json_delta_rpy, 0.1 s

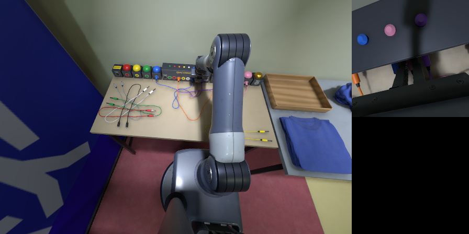R 678 66 38, 33 1 -94, 1 -100 -1, 12. Base. Head 5 62. Camera 3 159 729, 47 4 -88, 9 -100 0

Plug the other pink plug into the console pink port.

{"arm": {"position": {"x": -2.8, "y": 0.2, "z": 0.0}, "rotation": {"roll": 0.0, "pitch": 0.3, "yaw": -0.1}, "grip": 0.00}}
